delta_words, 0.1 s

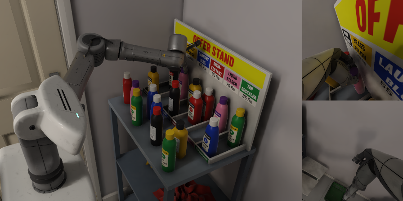R 386 390 166, 0 100 0, 89 0 45, 104, tips 9 -10 133, 25 112 135, 7 113 135, -11 113 131. L 158 657 1194, 35 93 13, 33 0 -94, 25, tips 15 -30 135, 26 -71 136, 7 -71 135, -10 -43 71. Base. Camera 826, 0 58 82, 100 0 0

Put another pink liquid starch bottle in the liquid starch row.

R right 1 down 1 L down 2 tipaway 0 close 16t501482493i497513496m499510496r500500497 B500500500
